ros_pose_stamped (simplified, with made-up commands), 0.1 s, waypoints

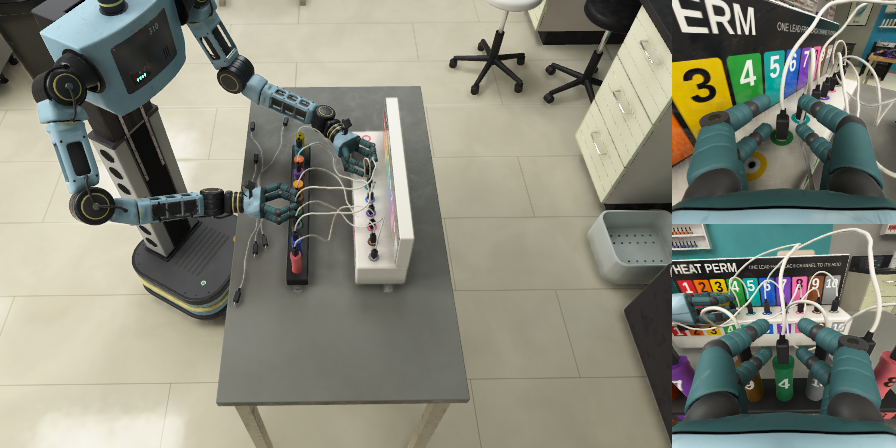R 561 -41 142, 86 50 -5, 50 -87 -2, 28, tips 18 -22 131, 19 22 131, -19 22 131, -19 -22 131. L 669 198 123, 91 -40 -8, -40 -92 4, 28, tips 18 22 131, 19 -21 131, -19 -22 131, -19 22 131. Base. Camera 1104 -764 1306, -28 50 -82, 87 49 0
right_pose: {position: {x: 0.5613, y: -0.0409, z: 0.1416}, orientation: {x: -0.701, y: -0.181, z: -0.664, w: 0.186}}
right_gripper: {position: 0.0281}
right_thumb: {thumb_x: 0.0184, thumb_y: -0.0224, thumb_z: 0.1309}
right_index: {index_x: 0.0186, index_y: 0.0219, index_z: 0.1310}
right_middle: {middle_x: -0.0186, middle_y: 0.0216, middle_z: 0.1309}
right_ring: {ring_x: -0.0186, ring_y: -0.0219, ring_z: 0.1309}
left_pose: {position: {x: 0.6693, y: 0.1982, z: 0.1230}, orientation: {x: 0.722, y: -0.135, z: 0.661, w: 0.154}}
left_gripper: {position: 0.0275}
left_thumb: {thumb_x: 0.0184, thumb_y: 0.0223, thumb_z: 0.1309}
left_index: {index_x: 0.0186, index_y: -0.0215, index_z: 0.1307}
left_middle: {middle_x: -0.0186, middle_y: -0.0216, middle_z: 0.1309}
left_ring: {ring_x: -0.0186, ring_y: 0.0219, ring_z: 0.1311}
base: {forward: 0.0000, left: 0.0000, turn_left: 0.000}

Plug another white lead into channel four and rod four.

right_pose: {position: {x: 0.5464, y: -0.0486, z: 0.1456}, orientation: {x: -0.699, y: -0.186, z: -0.666, w: 0.182}}
right_gripper: {position: 0.0285}
right_thumb: {thumb_x: 0.0184, thumb_y: -0.0217, thumb_z: 0.1308}
right_index: {index_x: 0.0186, index_y: 0.0228, index_z: 0.1312}
right_middle: {middle_x: -0.0186, middle_y: 0.0226, middle_z: 0.1309}
right_ring: {ring_x: -0.0186, ring_y: -0.0222, ring_z: 0.1307}
left_pose: {position: {x: 0.6391, y: 0.2115, z: 0.1327}, orientation: {x: 0.724, y: -0.136, z: 0.658, w: 0.154}}
left_gripper: {position: 0.0291}
left_thumb: {thumb_x: 0.0184, thumb_y: 0.0231, thumb_z: 0.1309}
left_index: {index_x: 0.0186, index_y: -0.0222, index_z: 0.1314}
left_middle: {middle_x: -0.0186, middle_y: -0.0222, middle_z: 0.1319}
left_ring: {ring_x: -0.0186, ring_y: 0.0250, ring_z: 0.1307}
base: {forward: -0.0001, left: 0.0001, turn_left: 0.000}
